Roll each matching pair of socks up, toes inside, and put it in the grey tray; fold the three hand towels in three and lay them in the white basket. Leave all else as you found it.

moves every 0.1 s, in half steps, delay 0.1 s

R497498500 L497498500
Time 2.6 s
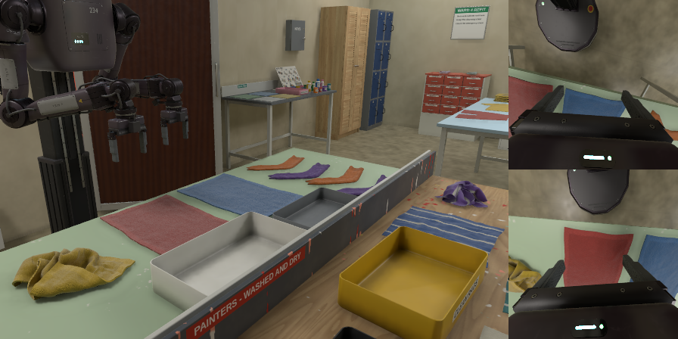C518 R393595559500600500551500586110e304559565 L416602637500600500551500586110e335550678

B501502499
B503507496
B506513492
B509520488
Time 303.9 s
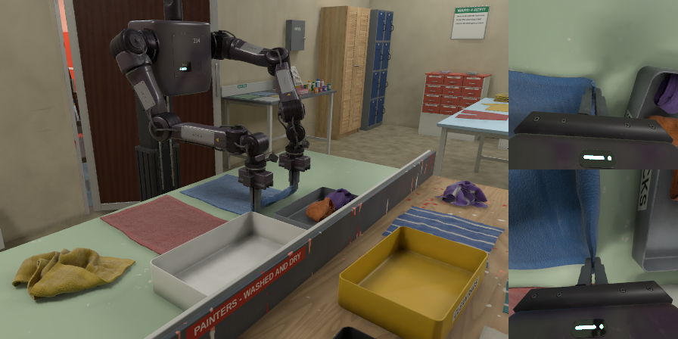C518 R496635546501600499577499436005e415576589 L532635591501600499577499437005e520523651

R473470520493500493500 L473470520493500493500
R472474524493500493500 L471472523493500493500
R471478523493500493500 L470474525491500491500
R471480523493500493500 L470480525493500490500
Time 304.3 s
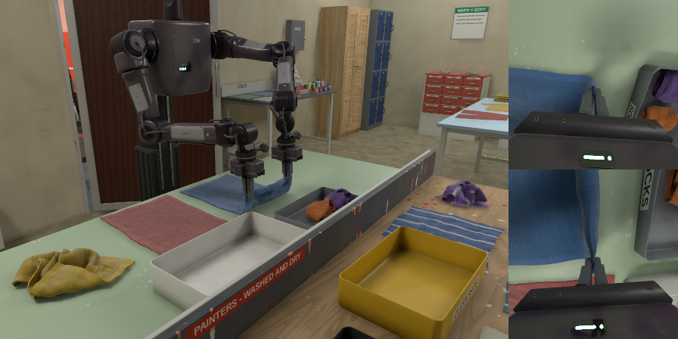C518 R491628550507600494577491437005e405580592 L527629595507600495577491437005e525517660

R468482524493500490500 L470482525493500490500
R467486525491500489500 L468484527493500490500
R467490525491500489500 L466488527493500490500
R467492525493500490500 L467494528491500489500
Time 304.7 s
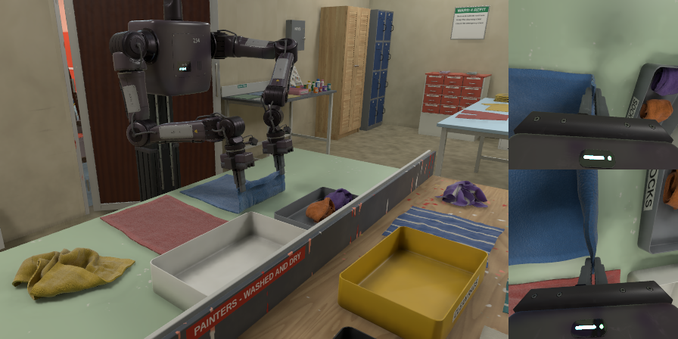C518 R484625556514598488576482438005e393583595 L520625600514598488576482438005e528514668

R468498527491500489500 L468500527491500489500
R470506525489500487500 L470506525489500487500
R471514523489500487500 L471514523489502487500
R471520523488500486500e435490490 L471520523489502487500
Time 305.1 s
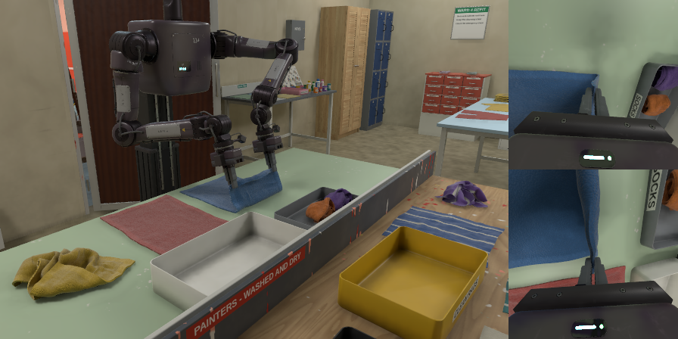C518 R477624561523596482574471439005e379583596 L513624606523596481574471440005e529515672

R472524522488500486500e435486480 L471522523489500485500
R472524522489500487500e444484482 L472524522488500486500
R473522520489500487500e452484485 L473524520489500487500e495532506
R475526521491500489500e458484482 L475526521491500489500e496540512
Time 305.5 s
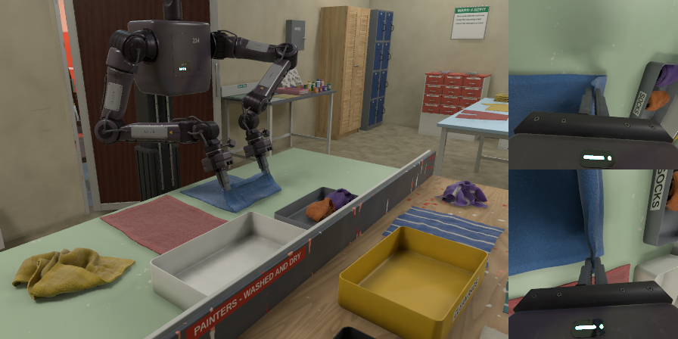C518 R471629566532591474570459442005e365580593 L507629611532591473570458442005e529520673

R476528520491500489500e466486483 L476526520491500489500e494538508
R477528518491500489500 L479528519491500489500e494534505
R478528516491500489500 L480528518491500489500e492530501
R482524514491500491500 L482526514491500491500e491520491
